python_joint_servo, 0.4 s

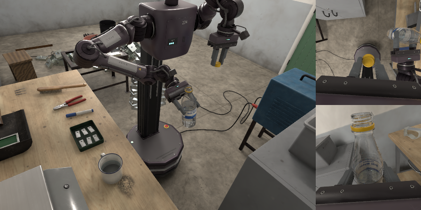R joints 73 74 -113 138 41 -58 71, 515 -216 189, 95 0 -31, -6 -98 -19, 62. L joints 142 -7 -119 73 -75 60 155, 471 -59 346, 0 0 -100, -17 -99 0, 30. Torso joints 786. Camera 951 -723 718, -62 47 -63, 57 82 6
right.servo_j([1.279, 1.299, -1.966, 2.402, 0.722, -1.006, 1.243])
right.gripper.move(0.062)
left.servo_j([2.485, -0.124, -2.073, 1.274, -1.303, 1.039, 2.701])
left.gripper.move(0.030)
torso.move(0.786)

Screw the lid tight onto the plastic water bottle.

right.servo_j([1.384, 0.870, -2.158, 2.390, 1.337, -1.224, 0.682])
right.gripper.move(0.060)
left.servo_j([2.485, -0.123, -2.072, 1.275, -1.303, 1.038, 2.702])
left.gripper.move(0.025)
